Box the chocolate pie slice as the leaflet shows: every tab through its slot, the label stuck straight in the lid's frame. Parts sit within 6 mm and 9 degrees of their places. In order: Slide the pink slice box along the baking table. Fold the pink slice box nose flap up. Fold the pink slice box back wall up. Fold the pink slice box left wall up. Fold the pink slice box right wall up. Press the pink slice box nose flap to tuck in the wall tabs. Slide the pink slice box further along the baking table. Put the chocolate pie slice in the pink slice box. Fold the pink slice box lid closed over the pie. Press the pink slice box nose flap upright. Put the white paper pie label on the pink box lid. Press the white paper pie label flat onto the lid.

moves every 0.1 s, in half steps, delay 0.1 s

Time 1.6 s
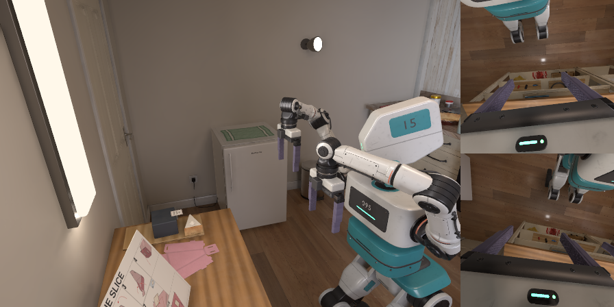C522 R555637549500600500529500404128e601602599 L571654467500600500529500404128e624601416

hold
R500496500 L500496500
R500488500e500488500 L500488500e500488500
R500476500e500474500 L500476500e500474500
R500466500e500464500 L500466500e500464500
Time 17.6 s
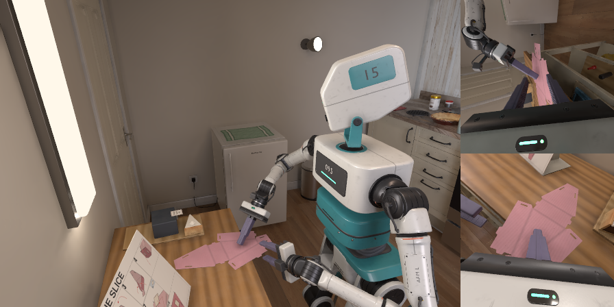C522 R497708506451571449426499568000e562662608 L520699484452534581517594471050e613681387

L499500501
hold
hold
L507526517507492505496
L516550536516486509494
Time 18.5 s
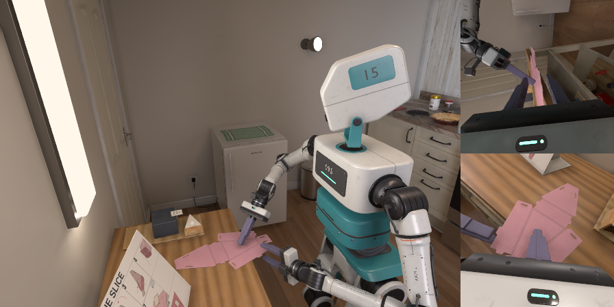C522 R497708506452571449426499568000e562662608 L520708495443521579513598483050e619686396

L480500526500500500460
L492500509500500500460
L500502500500500500477
hold
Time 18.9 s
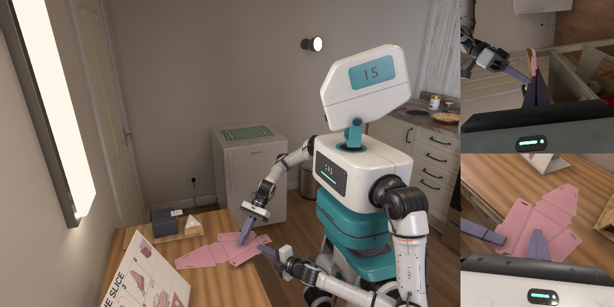C522 R497708506452571449426499568000e562662608 L517709499442521579512598483001e616689402

hold
R512514508
R535490525
R560468543503498495500
R558466547500478497500
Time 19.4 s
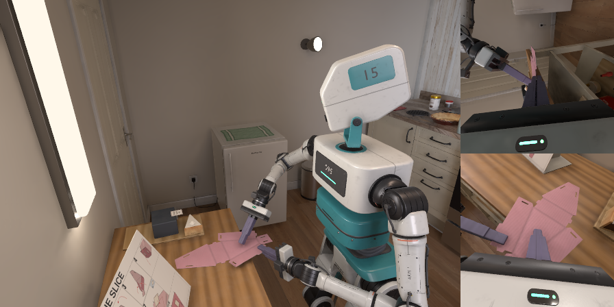C522 R500707508453572449426500568000e564660610 L517708499443521579512598483001e616689401

R551488546499460499500
R537498542497456500500
R532502539499458501500
R526502536499462501500 L500502500
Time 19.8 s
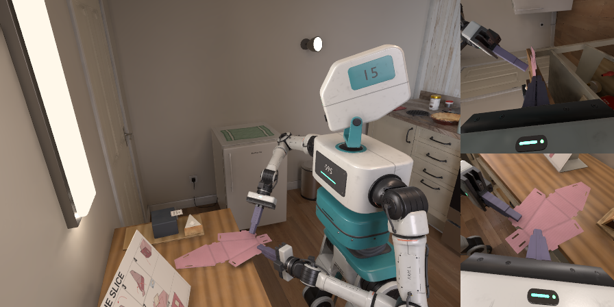C522 R511703518467572440413501549000e568635623 L517708499442520579512598484001e616689401

R528502534499462501500
R529502533500462500500
R529508530499458499500
R530514527497452500500
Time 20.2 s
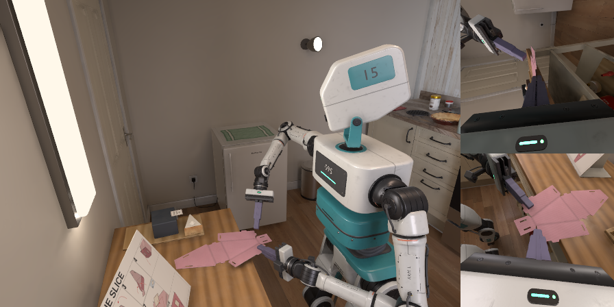C522 R517704526484572432403500523000e570623625 L517708499442520579512598484001e616689401

R526528514497450500500
R520544498499450501500
R517552483500454500500
R515548471500462500500
